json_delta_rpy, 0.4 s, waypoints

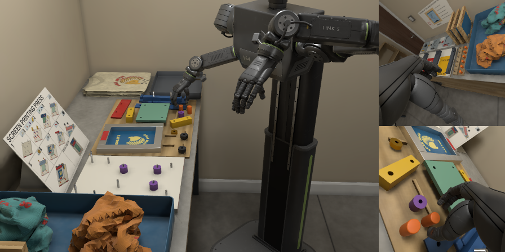R 70 -516 64, 0 0 -100, 97 -26 0, 44, tips 12 11 105, 20 67 105, 5 68 105, -8 34 56, -18 33 50. L 500 286 492, 0 0 -100, -100 0 0, 81, tips 13 10 103, 18 -89 104, 3 -90 105, -11 -90 102, -24 -88 86. Base. Camera 1245 927 962, -57 -67 -48, -76 65 -2

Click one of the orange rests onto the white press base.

{"right": {"position": {"x": 0.6, "y": -1.0, "z": -25.0}, "rotation": {"roll": 0.0, "pitch": -0.2, "yaw": 0.0}, "grip": 0.35, "thumb": {"thumb_x": 0.1, "thumb_y": 7.5, "thumb_z": 0.0}, "index": {"index_x": 0.0, "index_y": -8.7, "index_z": 0.0}, "middle": {"middle_x": 0.0, "middle_y": -8.8, "middle_z": 0.0}, "ring": {"ring_x": -0.1, "ring_y": -0.2, "ring_z": -0.7}, "little": {"little_x": 0.4, "little_y": -0.1, "little_z": -0.3}}, "left": {"position": {"x": 0.7, "y": -0.7, "z": -0.1}}, "base": {"forward": -0.1, "left": -0.3, "turn_left": 0.0}}
